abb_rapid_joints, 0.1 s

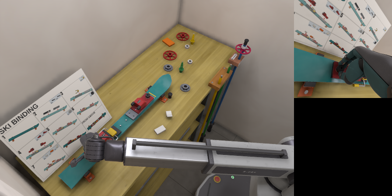R joints -19 96 261 -32 -77 61, 840 186 77, 0 0 -100, 77 -64 0, 14, tips 10 31 121, 25 60 122, 6 60 123, -8 28 64, -17 31 56. Torso joints 550. Base. Camera 456 515 1019, 21 -58 -79, -94 -35 0
MoveAbsJ [-19.4,96.0,260.6,-31.9,-76.9,61.1], vmax, fine, tool0;
g_MoveTo 13.7;
Set_thumb [9.6,31.5,121.2];
Set_index [24.8,60.1,122.4];
Set_middle [5.8,60.3,123.0];
Set_ring [-7.5,28.3,63.9];
Set_little [-16.7,31.0,56.2];
Set_torso [550.0];
Set_base [0.0,0.0,0.0];

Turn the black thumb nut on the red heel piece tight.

MoveAbsJ [-19.4,96.1,261.4,-32.0,-77.1,61.3], vmax, fine, tool0;
g_MoveTo 14.5;
Set_thumb [9.5,30.3,121.3];
Set_index [24.3,59.6,122.4];
Set_middle [7.3,61.9,123.0];
Set_ring [-8.1,28.3,64.4];
Set_little [-16.5,31.1,57.5];
Set_base [0.1,0.2,0.0];
